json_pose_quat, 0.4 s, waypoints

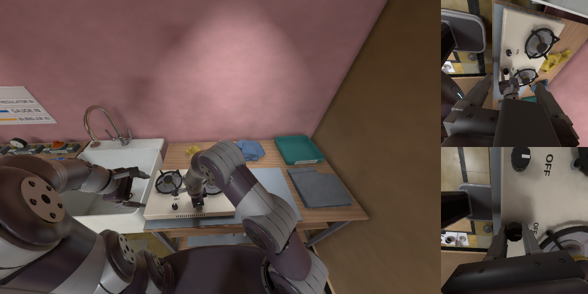R 361 88 110, 1 0 -100, 97 25 1, 33. L 319 268 331, 30 -32 -90, 95 3 30, 94. Base. Camera 24 -3 823, 72 -4 -69, -5 -100 0
{"right": {"position": [0.361, 0.088, 0.110], "rotation": [0.002, 0.611, 0.792, 0.003], "gripper": 0.033}, "left": {"position": [0.319, 0.268, 0.331], "rotation": [0.222, 0.697, 0.682, -0.005], "gripper": 0.094}, "base": [0.000, 0.000, 0.000]}

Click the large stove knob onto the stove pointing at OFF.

{"right": {"position": [0.360, 0.088, 0.103], "rotation": [0.002, 0.615, 0.788, 0.005], "gripper": 0.024}, "left": {"position": [0.319, 0.267, 0.331], "rotation": [0.224, 0.701, 0.678, -0.006]}, "base": [0.001, 0.000, 0.000]}
